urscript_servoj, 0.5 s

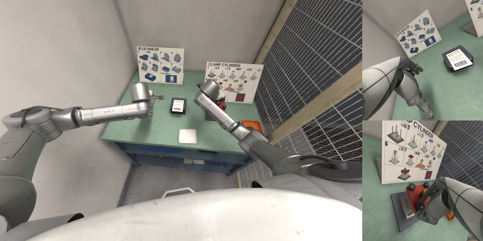R joints 29 24 -29 90 -2 -105 91, 659 -325 139, 0 1 -100, 43 -90 0, 12, tips 15 31 133, 18 70 135, 7 48 71, -11 44 63. L joints 59 42 -77 112 29 -79 88, 644 83 208, 0 0 -100, -100 0 0, 104, tips 9 10 133, 25 -112 135, 6 -113 135, -11 -113 131. Torso joints 867. Base. Camera 130 -10 755, 57 -9 -82, -16 -99 0
servoj([0.5071, 0.4276, -0.5039, 1.5714, -0.0336, -1.8387, 1.5881]) # right
rq_move(225) # right
set_thumb([0.015, 0.031, 0.133]) # right
set_index([0.018, 0.070, 0.135]) # right
set_middle([0.007, 0.048, 0.071]) # right
set_ring([-0.011, 0.044, 0.063]) # right
servoj([1.0285, 0.7249, -1.3365, 1.9471, 0.4974, -1.3798, 1.5339]) # left
rq_move(0) # left
set_thumb([0.009, 0.010, 0.133]) # left
set_index([0.025, -0.112, 0.135]) # left
set_middle([0.006, -0.113, 0.135]) # left
set_ring([-0.011, -0.113, 0.131]) # left
set_torso([0.867])
set_base([0.000, 0.000, 0.0000])

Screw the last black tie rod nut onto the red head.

servoj([0.4027, 0.7383, -0.5813, 1.7920, 0.3366, -1.2644, 0.9175]) # right
rq_move(219) # right
set_thumb([0.015, 0.028, 0.134]) # right
set_index([0.017, 0.070, 0.135]) # right
set_middle([0.007, 0.048, 0.073]) # right
set_ring([-0.011, 0.043, 0.065]) # right
servoj([1.0284, 0.7252, -1.3361, 1.9455, 0.4985, -1.3777, 1.5328]) # left
set_base([0.000, 0.000, 0.0005])
